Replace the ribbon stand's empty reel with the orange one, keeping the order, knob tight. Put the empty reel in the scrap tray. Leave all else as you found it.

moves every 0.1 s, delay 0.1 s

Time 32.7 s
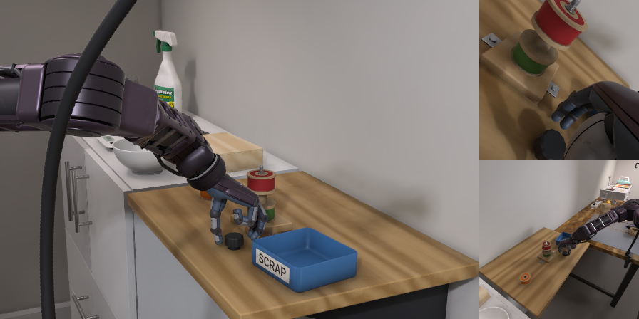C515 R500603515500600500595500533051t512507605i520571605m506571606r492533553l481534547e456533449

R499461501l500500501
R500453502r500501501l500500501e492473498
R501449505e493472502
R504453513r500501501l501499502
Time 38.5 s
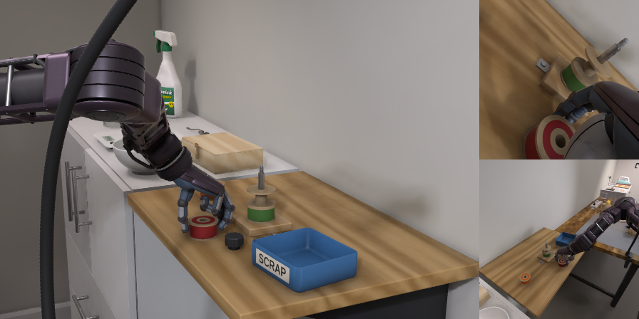C515 R486604530501600499595500532049t512506605i520567605m505568606r491535547l482535543e461531461

Rm500504499r500499506l501498505
R499494500m500501499l500500503
R499483500l500500501
R499469500r500500502l500500501
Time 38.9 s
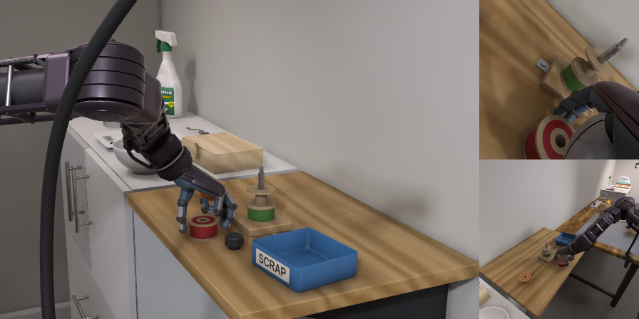C515 R486603530500600499595500532061t512502605i520576605m505576605r491534552l482533547e460530461

R499456501r500500502e490470494
R502449502e489468495
R507447505l500500501
R518454508
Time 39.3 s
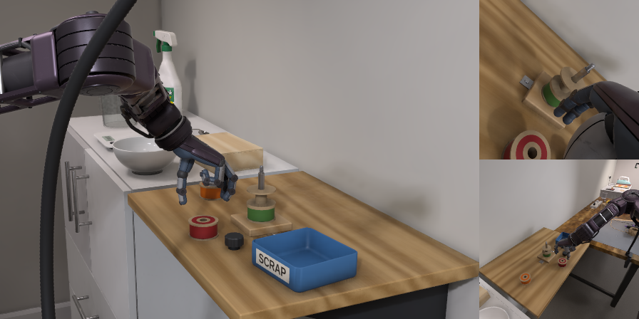C515 R487588530501600500595499532061t512502605i520576605m505576605r491534555l482533548e457521459

R529465513
R539477518l501500501
R545487521
R543498520500500500500
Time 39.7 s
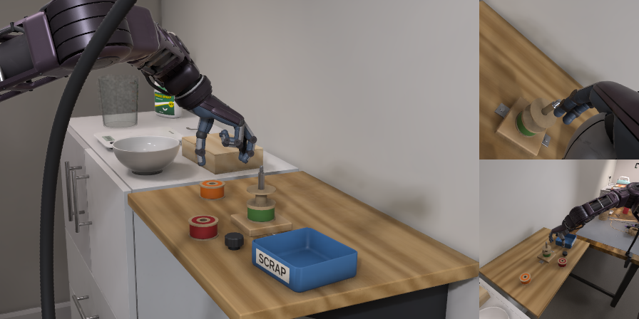C515 R497574534500600499595500532061t512502605i520576605m505576605r491534555l482534549e457515463

R534510515l500499501
R522523509
R510535505e508518510
R502538502e506517505
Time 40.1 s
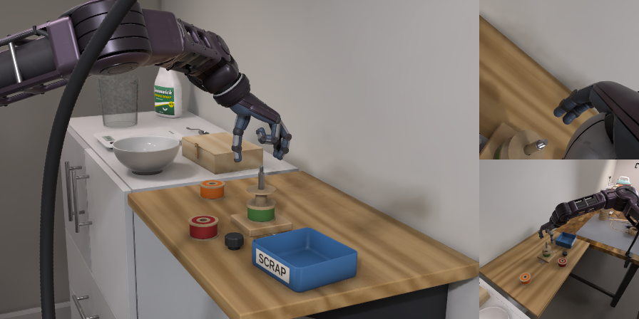C515 R511576540500600499595501532061t512502605i520576605m505576605r491534555l482533550e461519472

R499534501e505515504
R499525500t500504500i500495500m500495500
R498519501501500500500
R498512501t500504500m500495500
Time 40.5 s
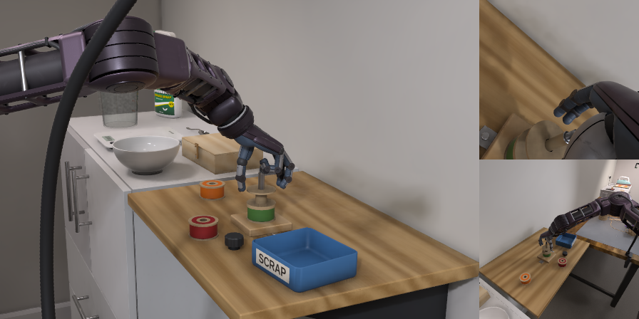C515 R512589540500600499595500532060t512503605i520575605m505576605r491534555l482533550e463524474

R499506500t500504500i500495500m500495500
R499501500t500504500i500495500m500495500
Rt500504500i500495500m500495500
Rt500504500i500495500m500495500
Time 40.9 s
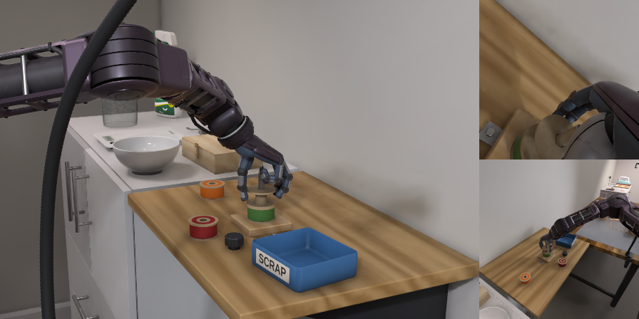C515 R512593540500600500595500532048t512508605i520568605m505569605r491534555l482533550e463526474

Rt500504500i500495500m500495500
Rt500504500i500495500m500495500
Rt500500499i500495500m500495500
Rt500499500i500497500m500495500
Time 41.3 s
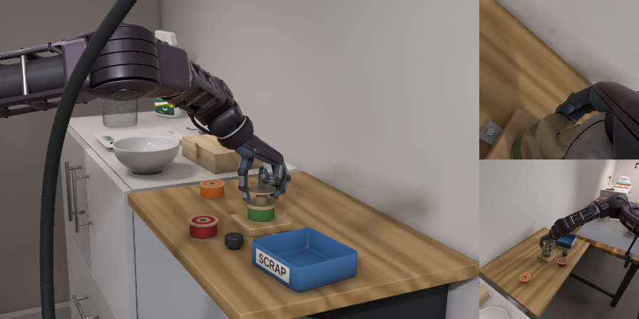C515 R512593540500600500595500532038t512512605i520563605m505563605r491534555l482533550e463526474

Ri500500499m500495500
Ri500501500m500495500
Rm500495500
Rm500495500
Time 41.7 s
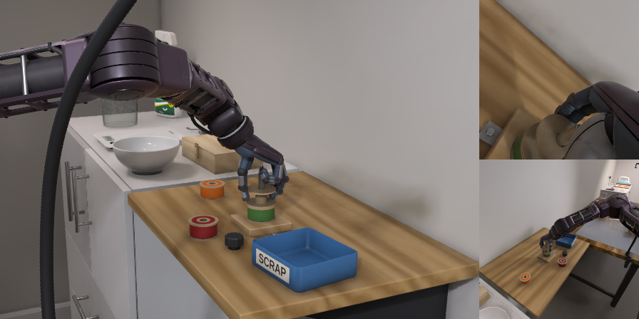C515 R512593540500600500595500532037t512510605i520561605m505557605r491534555l482533550e463526474

Rt500504500i500499500m500499500
Rt501510499i499497499m500499499r500500499l500500498
Rt501512499i499495499m500498498r500500497l501500498
Rm500496498
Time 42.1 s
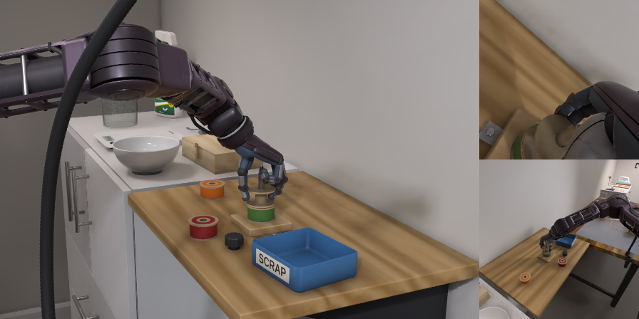C515 R512593540500600500595500532034t513511605i520561605m505555605r491534555l482533550e463526474

R499498501t500509499i500495499m500494498l501501498
R499490501t499505500i500497500m500496500r500500498l501500498
R499479501r500500498
R499465500m500497499r500500498l500500498
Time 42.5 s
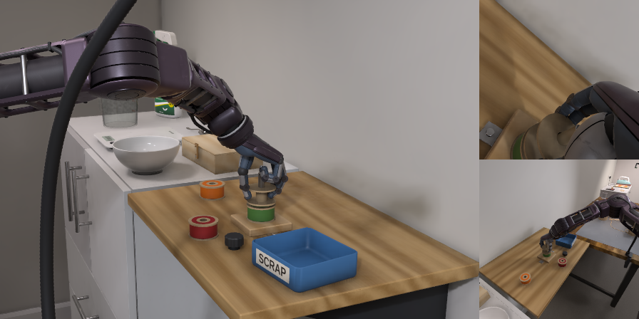C515 R512593540500600500595500532030t513514604i520559605m505554604r492534553l482533548e463526474

R499456500r500501498
R499454499
R500459497
R502472488
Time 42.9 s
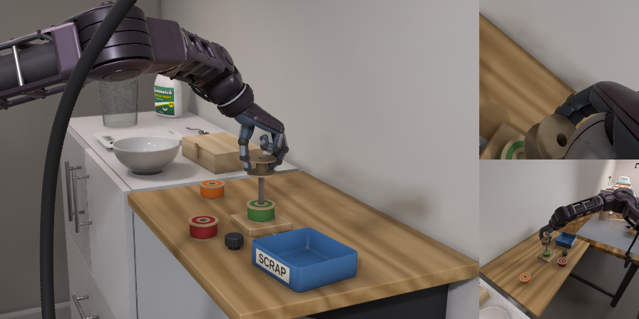C515 R512577540500600501595500532031t512513605i520559605m505554605r492534550l482533546e461519472

R506485477
R509496464499501500500e492500474
R512502454499502500500t501507499r500501499l500501499e491503470
R513505449500503500500
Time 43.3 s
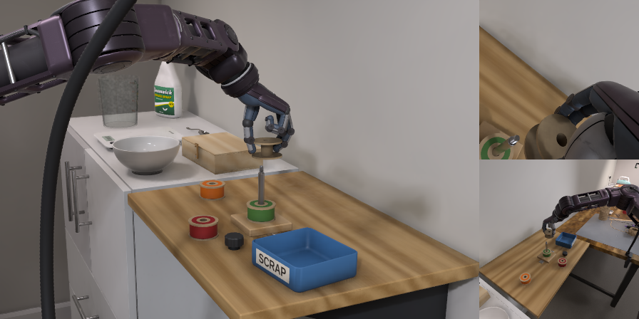C515 R514570532500600500595500532031t512513605i520559605m505554605r492534550l482533545e458517466

R514506447500503500500
R514507446500503500500
R514509447499503500500
R512515452499504500500
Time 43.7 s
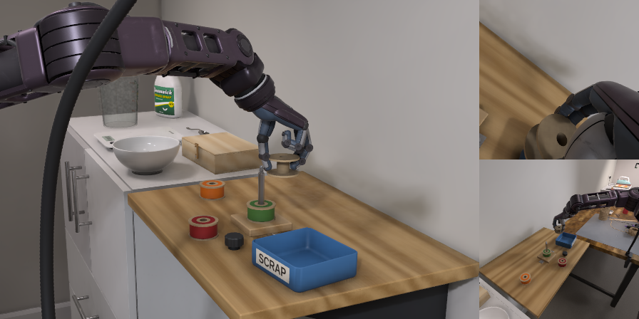C515 R520572511500600500596500528031t513513604i520560605m505554605r492535549l482534545e454520453

R510522460t500508499
R507530472500502499500i500497499m500496499
R504535482r500501499l500501499e499514493
R502532491
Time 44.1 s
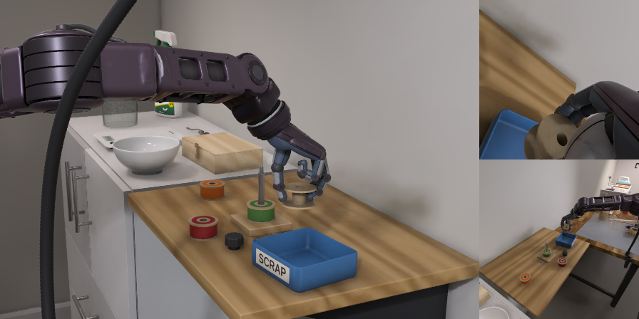C515 R524580495500600500597500525030t512514604i520560605m505554605r492535549l482534545e452526445

R500524497
R499513501
R499505501
R499500501
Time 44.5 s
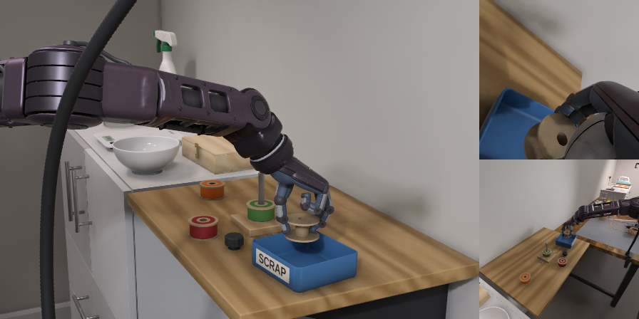C515 R525590493500600500597500524030t512514604i520559605m505554605r492536548l482535544e452530445

hold
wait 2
R499508501
R499518501
R499525501
